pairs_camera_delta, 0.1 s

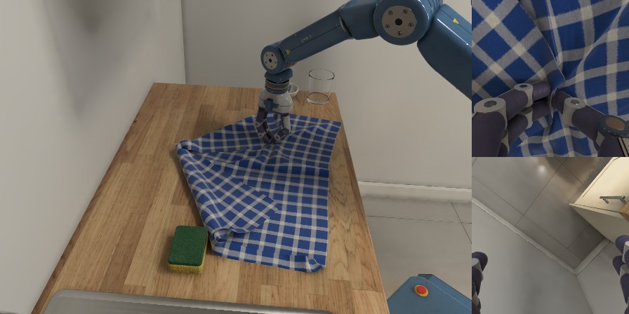R 524 -483 1367, -6 84 54, -79 30 -54, 126, tips 0 -75 146, 12 74 147, -12 74 147. L 98 -55 1126, -3 80 60, 85 34 -41, 1, tips 0 11 146, 12 -8 147, -12 -8 147. Camera 646, 2 -80 -60

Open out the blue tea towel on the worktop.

R: position x=-1 y=+0 z=+0 thumb thumb_x=+0 thumb_y=+0 thumb_z=+0 index index_x=+0 index_y=+0 index_z=+0 middle middle_x=+0 middle_y=+0 middle_z=+0 | L: position x=-2 y=-7 z=-3 rotation rx=-0.1 ry=+0.0 rz=-0.1 grip=-1 thumb thumb_x=+0 thumb_y=-12 thumb_z=-5 index index_x=+0 index_y=+9 index_z=-4 middle middle_x=+0 middle_y=+10 middle_z=-4
